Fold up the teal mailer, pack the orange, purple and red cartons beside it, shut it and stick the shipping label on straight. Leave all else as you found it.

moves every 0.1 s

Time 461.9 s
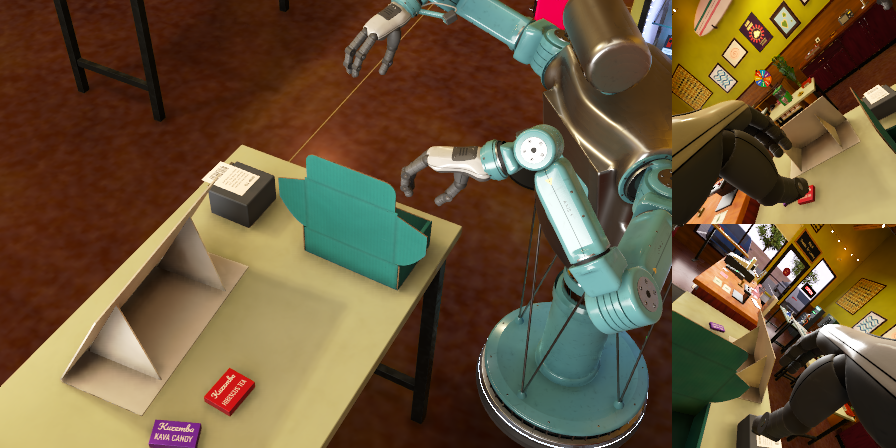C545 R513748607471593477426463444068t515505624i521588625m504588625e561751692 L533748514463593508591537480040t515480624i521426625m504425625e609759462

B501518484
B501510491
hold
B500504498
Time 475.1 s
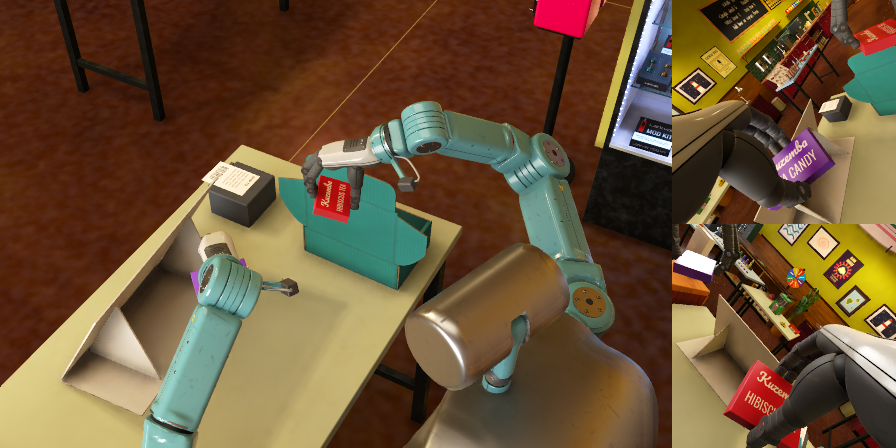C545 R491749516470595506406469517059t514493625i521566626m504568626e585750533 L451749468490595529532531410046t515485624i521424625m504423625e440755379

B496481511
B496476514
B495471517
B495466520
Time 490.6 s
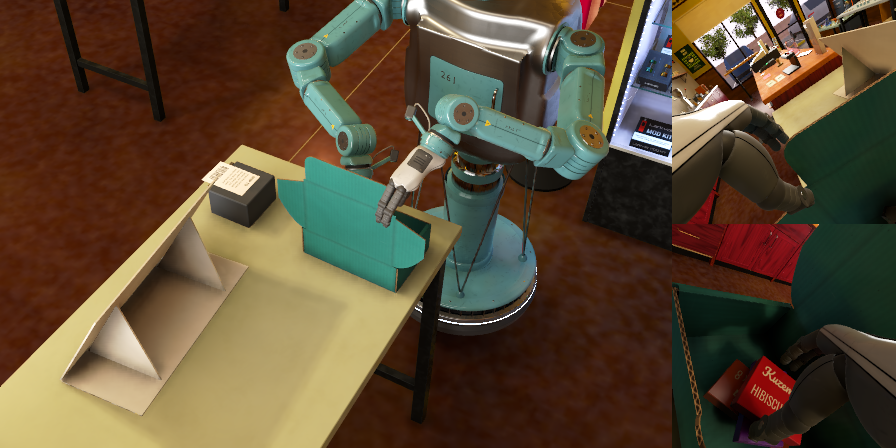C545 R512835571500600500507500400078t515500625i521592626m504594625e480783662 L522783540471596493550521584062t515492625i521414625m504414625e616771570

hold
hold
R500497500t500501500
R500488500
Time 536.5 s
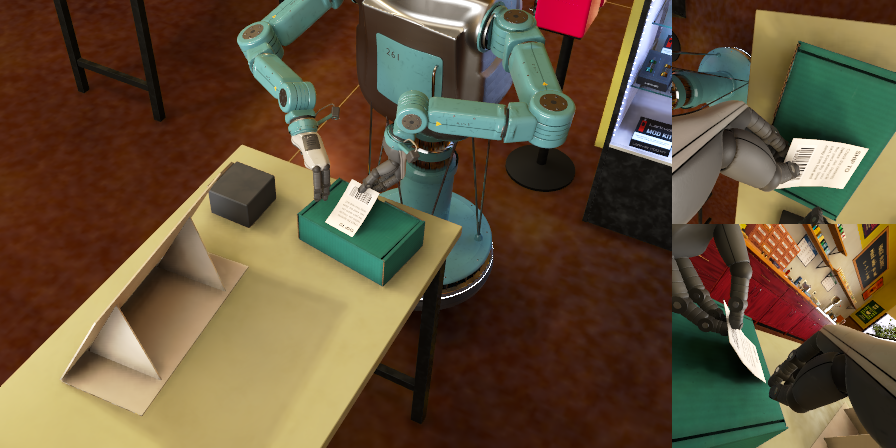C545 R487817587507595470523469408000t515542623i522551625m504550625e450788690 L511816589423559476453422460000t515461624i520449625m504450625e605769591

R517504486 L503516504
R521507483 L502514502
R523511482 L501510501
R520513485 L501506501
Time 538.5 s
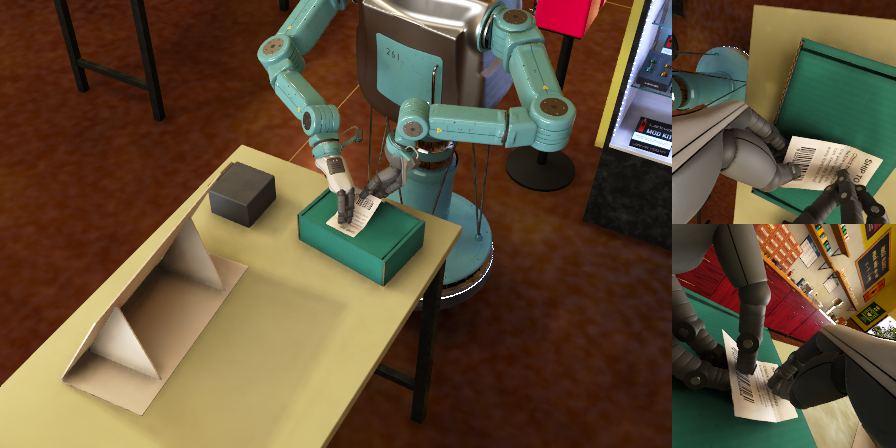C545 R500825577507595469523469408000t513547622i522549625m503548624e462791681 L512821590423559476453422460002t515463624i521446625m504446626e606771591

L501496501t500511500i500486499m500486499
R498507501501500500500t505525487i497480490m502492496 L502496502t500513500i500482499m500480500
Ri499478489 L504497504503500497500t500509500i500483498m500484498
R497507500 L505497505507500495500i500487499m500494500
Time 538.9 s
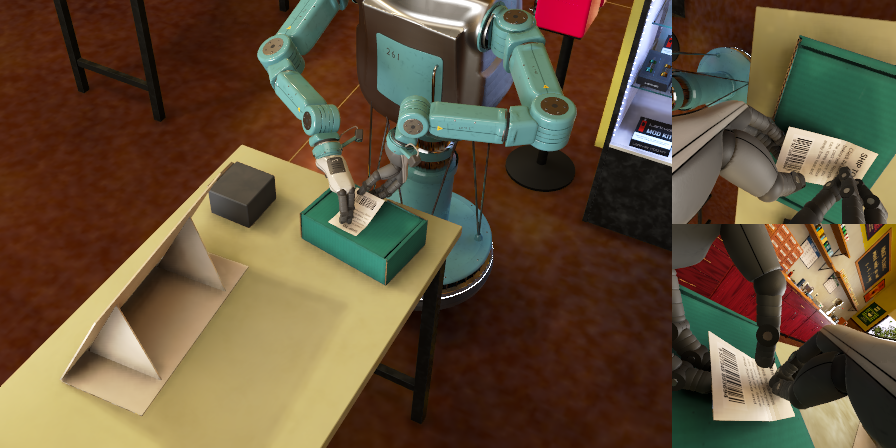C545 R500825578507595469523468408000t514547622i521551626m506549624e462791681 L513819591424560476452423459032t515475624i521429624m504427625e606771591

L506496507510500493500m500502500
L506494507511500492500i500501501m500504501
Rm498491495 L506494508511500491500i500507501e491492499
L506494508510500491500
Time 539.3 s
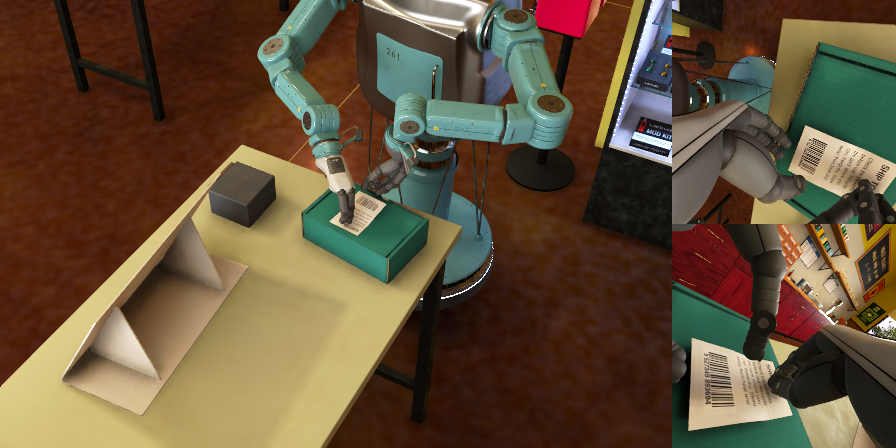C545 R500825577507595469523468408000t514548622i522551626m506549624e462791681 L516817595431571486444435448034t515477624i521425625m504429625e603769591

L504497505507500494500i500505501
Rt505521489i497482491m502493497
Rt506520490i498483492
Rt506520489i497483491
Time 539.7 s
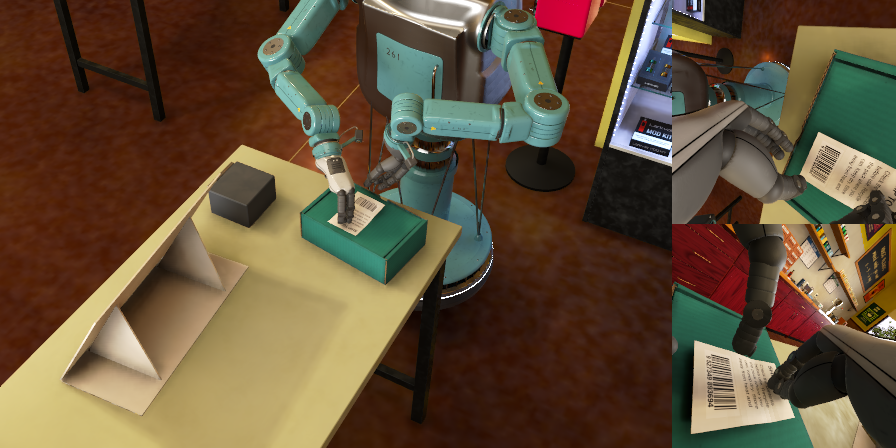C545 R500825577507595469523468408000t513549622i522549625m503548624e462791681 L517817596435575491441442444032t515477624i521430626m504429625e601768591

Rt505521488i497482490 L500500499
Rm501492496
Rt506523487i497481490
L500501498
hold
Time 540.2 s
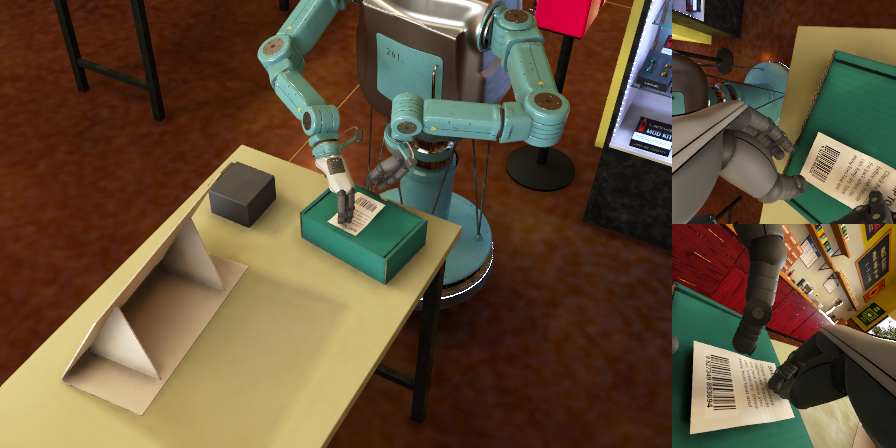C545 R500825577507595469523468408000t513549621i522548624m503548623e462791681 L517817596435575491441442444032t515477624i521430626m504429625e601768591

hold
hold
R498500500 L505486496502495500500
R500494503t506520490i498483492 L513472493503491500500
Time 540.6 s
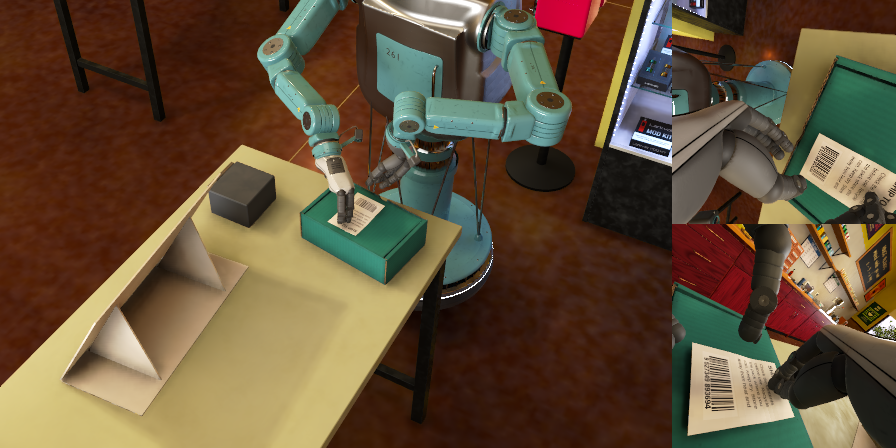C545 R500825578507595470523469408000t513549621i521548625m503549624e462791681 L519813595435575489444443441032t515477624i521430626m504429625e602767591

R513493516t504513493i499489495m501495498 L521469489504490500500
R524496528t502505497i500494498m501498500e490507511 L526473487504490500500
R519506522t501497500i500499500m500501501e494509509 L530479484504490499500
R507513508t500495501i499502501e499508505 L531483482504490499500
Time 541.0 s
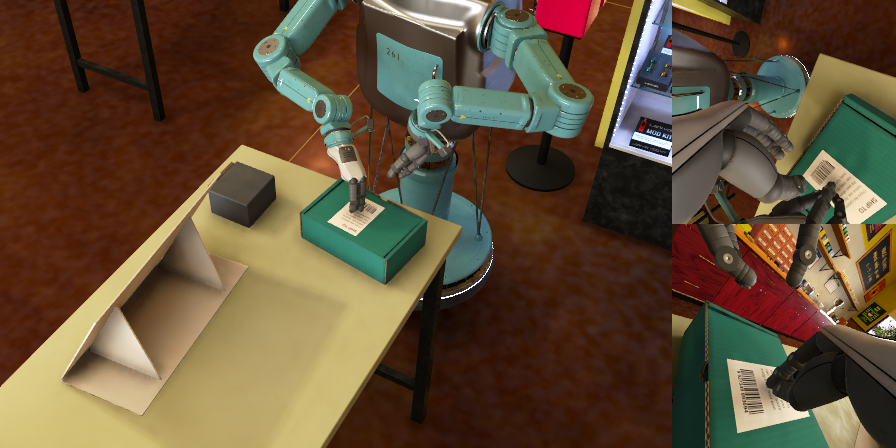C545 R507825586507595470523469408000t513546622i523549625m503549625e459793684 L530802589438576484453446430032t515477624i521430626m504429625e612763592

R501511501e501505502 L532486481504489500500
R500505500t500497500m500502501e501501501 L533487481504489500500
R500499500t501508496i499493497m500498499e500498500 L533491479504490499500
R502493502t503519491i497485493m501494497e498496499 L530494479504491499500
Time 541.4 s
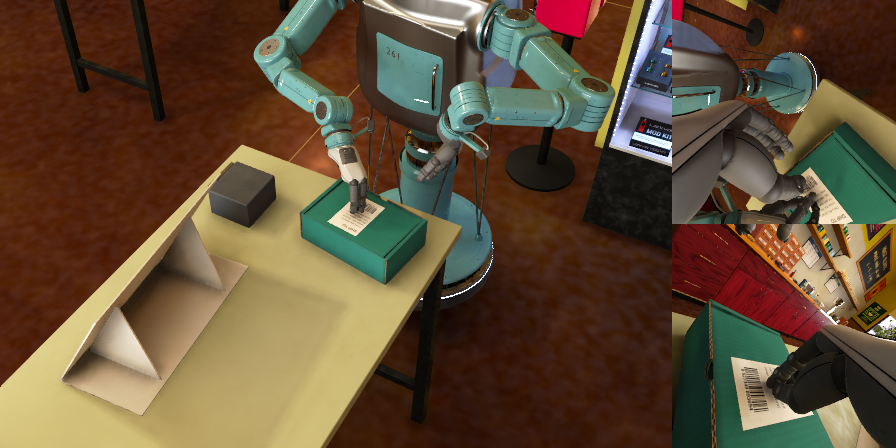C545 R507825586507595470523469408000t513546621i523548625m503549624e459794684 L544797580441578479464451420032t515477624i521430626m504429625e624762595

R511492514t504525487i497482490m501491495e496501504 L519497487503494500500
R519497525t505523488i499482490e495508508
R515507520t508524488i502483491e498511507
R506514507e501509504
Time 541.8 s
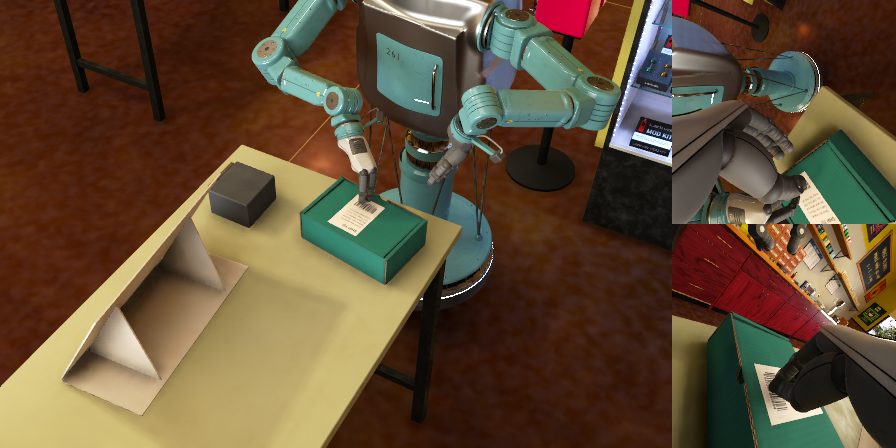C545 R512825593507595470523469408000t511549620i520546623m502550625e458796686 L548797578441578478467453418032t515477624i521430626m504429625e627762597

R501510500t508523489m503490495
R501504501
R500498500t505516493i500489495m503493497
R500491500t504508496i501494498m502495498
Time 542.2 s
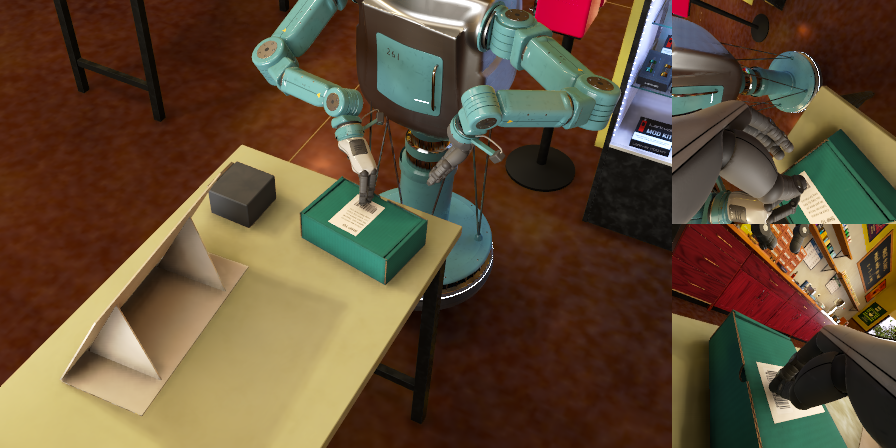C545 R512825593507595470523469408000t510549621i518547624m502551626e458797687 L547797578441578478467453418032t515477624i521430626m504429625e627762597

R501485499t503501499i503498500m502498499
R501484500t503495501i505503502m501499500
R500490500t501494501
hold
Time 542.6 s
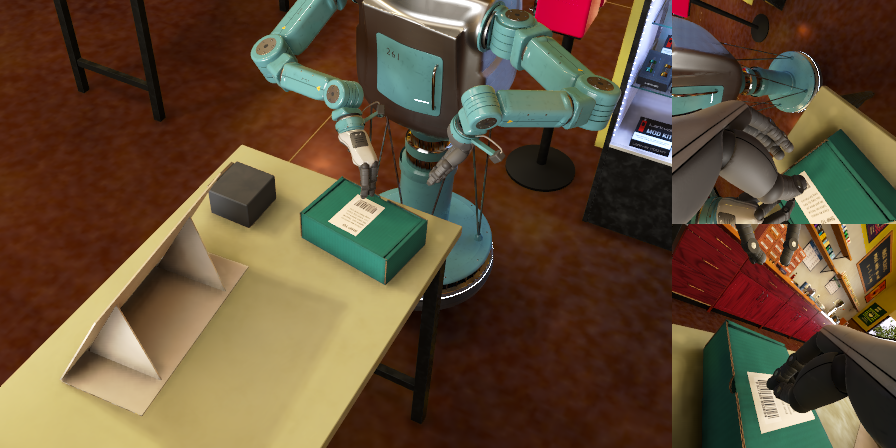C545 R513820593507595470523469408000t512546621i523548625m503551626e458794686 L547797578441578478467452418032t515477624i521430626m504429625e627762597

Rt500496500i501502501
Ri501503501
hold
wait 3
L500500501
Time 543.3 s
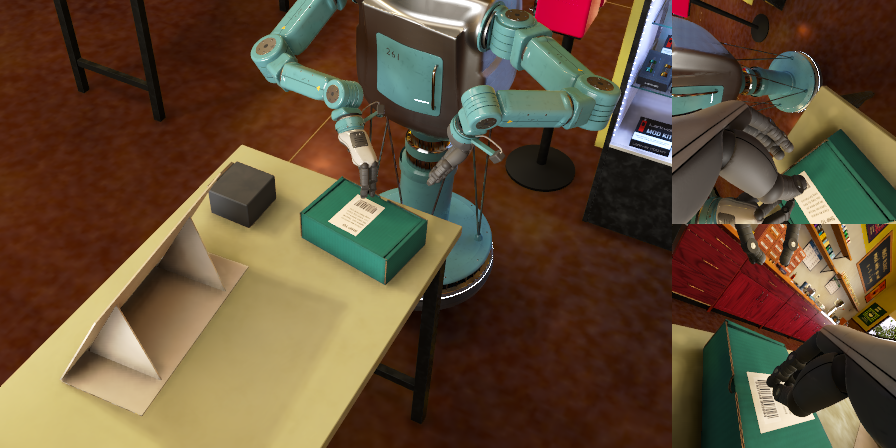C545 R513820593507595470523469408000t513544621i524550626m503551626e458794686 L547797578441578478467452418032t515477624i521430626m504429625e627762597

hold
Ri500499500
hold
R497492503501501500500t499496501i500501500m499502500
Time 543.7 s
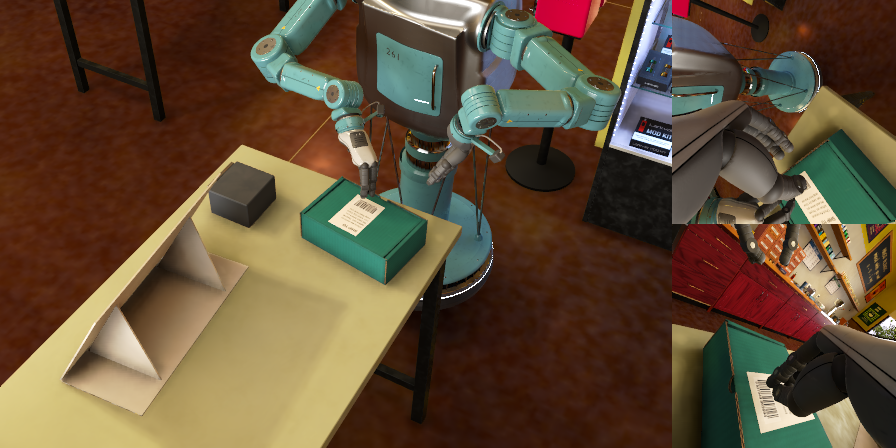C545 R513820593507595470523470407000t513544621i524550625m503551626e458794686 L547797578441578478467452418032t515477624i521430626m504429625e627762597

R493477507502502500500t499487502i501511502m499510501
R488469513503503500500t499478502i501521502m499522502
R483472520505503501500t500478501i500525501m500519500
R478477524505503501500t501485501i500517499m501513499e480482512
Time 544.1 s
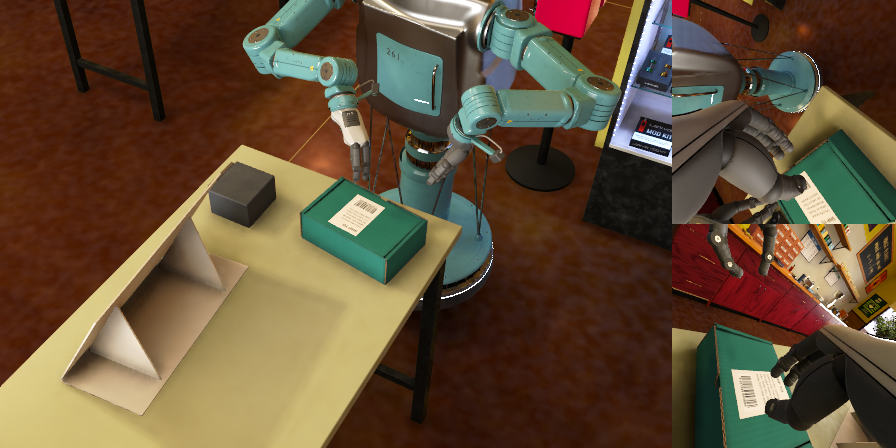C545 R507808600505597475519474405033t512522623i524569627m502570627e453788687 L547797578441578478467452418032t515477624i521430626m504429625e627762597

R476480526504503500500i498509499m502506499
R475484527504502500500t502498501i498503499m501503499
R474487527505502501500
R473489527505503501500
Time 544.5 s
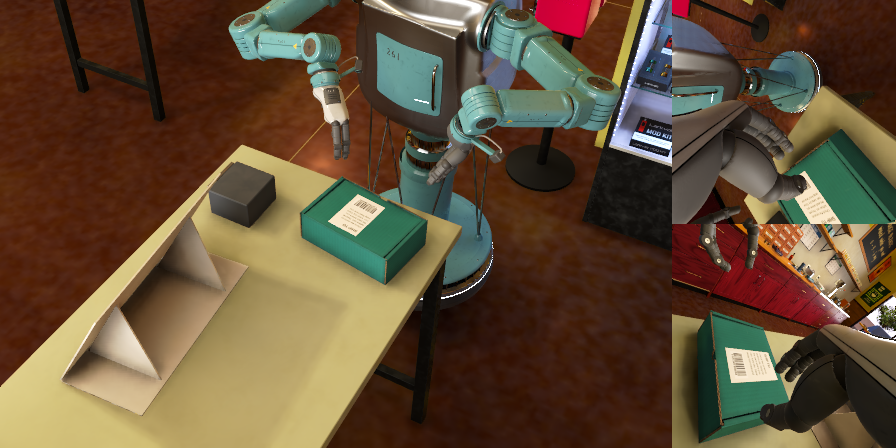C545 R496802612504598481516480403041t514518624i522574626m504574625e444783695 L547797578441578478467453418032t515477624i521430626m504429625e627762597

R472491527505503501500t501501500
R477494521504502500500
R489498510502501500500t501501501m501500500
R497500502
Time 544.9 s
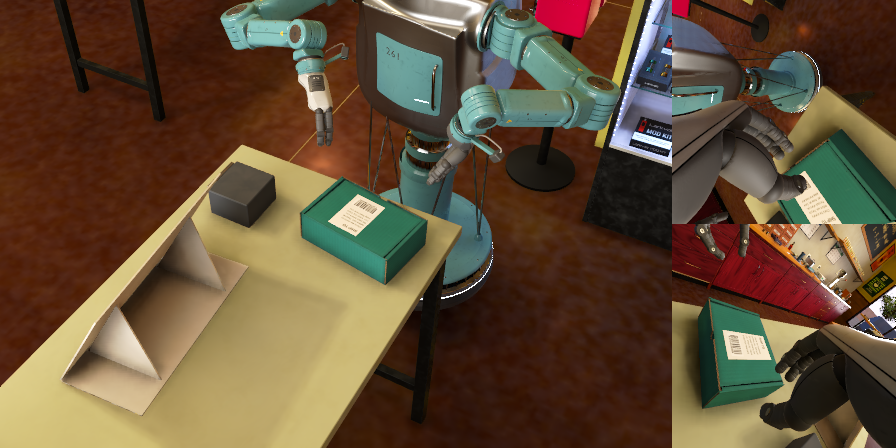C545 R488800619503599484513484402041t514519624i522575626m504574625e439781702 L547797579441578478467452418032t515477624i521430626m504429625e627762597

hold
R500500500
hold
hold
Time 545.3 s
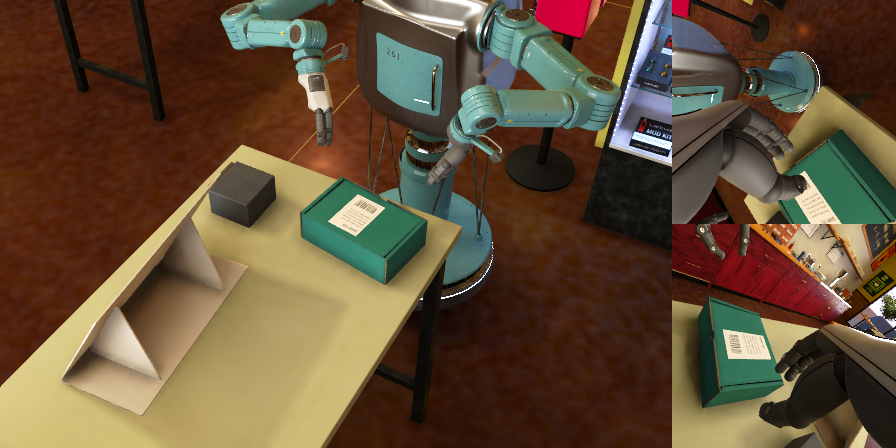C545 R488800619503599484513484402040t515519625i522575626m504574625e439781702 L547797578441578478467452418032t515477624i521430626m504429625e627762597

hold
hold
hold
hold
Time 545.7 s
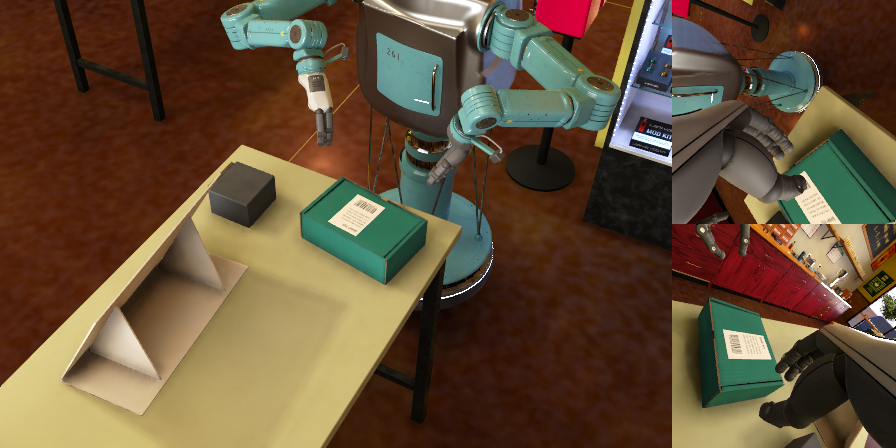C545 R488800619503599485513484402040t515519625i522575626m504574625e439781702 L547797578441578478467452418032t515477624i521430626m504429625e627762597

done
